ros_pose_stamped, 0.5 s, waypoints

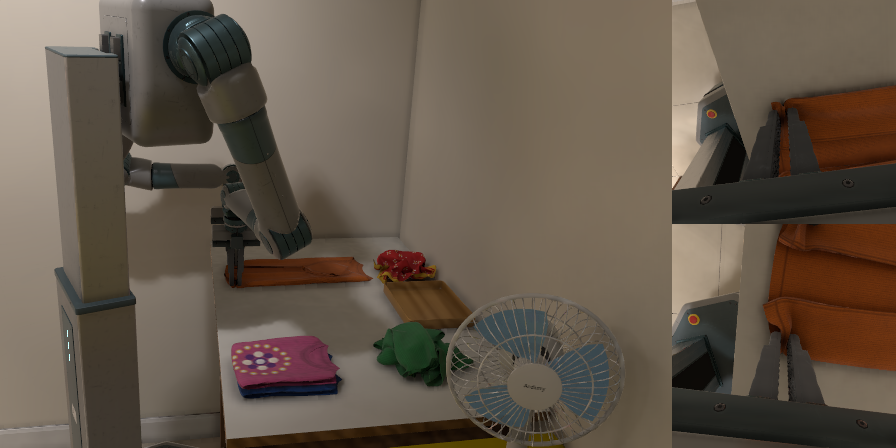R 293 166 797, 3 10 -99, 94 -35 0, 10. L 344 301 798, -6 -16 -99, 94 -34 0, 10. Base. Camera -395 -1388 1539, 52 79 -32, 85 -53 5
right_pose: {position: {x: 0.2933, y: 0.1664, z: 0.7968}, orientation: {x: -0.820, y: -0.570, z: -0.043, w: 0.031}}
right_gripper: {position: 0.0095}
left_pose: {position: {x: 0.3442, y: 0.3013, z: 0.7978}, orientation: {x: 0.817, y: 0.571, z: -0.069, w: 0.047}}
left_gripper: {position: 0.0104}
base: {forward: 0.0000, left: 0.0000, turn_left: 0.000}

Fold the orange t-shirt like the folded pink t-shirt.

right_pose: {position: {x: 0.2943, y: 0.1650, z: 0.7940}, orientation: {x: -0.820, y: -0.570, z: -0.042, w: 0.030}}
right_gripper: {position: 0.0045}
left_pose: {position: {x: 0.3439, y: 0.3003, z: 0.7957}, orientation: {x: 0.817, y: 0.571, z: -0.070, w: 0.047}}
left_gripper: {position: 0.0054}
base: {forward: 0.0000, left: -0.0002, turn_left: 0.000}
